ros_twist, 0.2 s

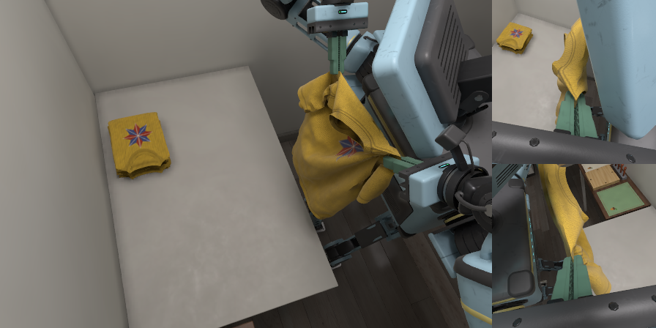R 273 -164 544, 6 71 -71, 99 -10 -1, 2. L 267 68 545, 7 -70 -71, -100 -9 -1, 3. Base. Camera 646 233 1053, -21 -40 -89, -95 30 8

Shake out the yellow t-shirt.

right_twist: {linear: {x: 0.008, y: 0.002, z: -0.038}, angular: {x: 0.00, y: 0.00, z: 0.00}}
right_gripper: {position: 0.000}
left_twist: {linear: {x: 0.003, y: 0.000, z: -0.043}, angular: {x: 0.00, y: 0.00, z: 0.00}}
left_gripper: {position: 0.005}
cmd_vel: {linear: {x: 0.000, y: 0.000}, angular: {z: 0.00}}
